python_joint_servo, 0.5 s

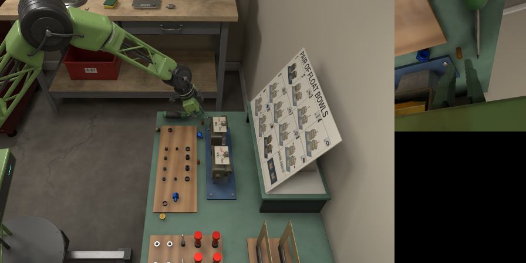R joints -13 41 94 -25 24 45, 987 172 925, 41 -8 -91, 19 98 0, 18. Torso joints 570. Base. Camera 782 -726 1866, 13 65 -75, 98 -19 1
arm.servo_j([-0.227, 0.724, 1.632, -0.434, 0.423, 0.783])
arm.gripper.move(0.018)
torso.move(0.570)
base.move(0.000, 0.000, 0.000)

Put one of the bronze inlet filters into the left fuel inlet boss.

arm.servo_j([-0.221, 0.758, 1.619, -0.452, 0.401, 0.798])
